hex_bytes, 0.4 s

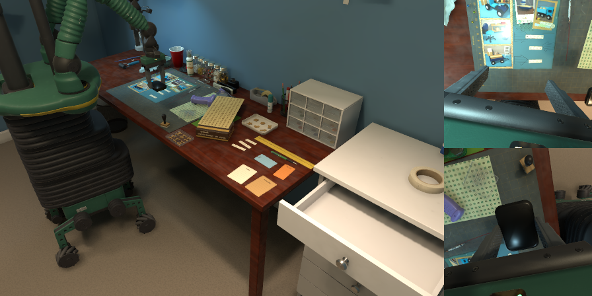R -340 717 1559, 0 100 -1, -75 0 -66, 63. L -450 620 1821, 0 100 0, 52 0 -86, 110. Base. Camera 887, -1 58 81, 100 2 0

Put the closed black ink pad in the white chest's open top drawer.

80080080080080080084680080080080080080000085939D7FF
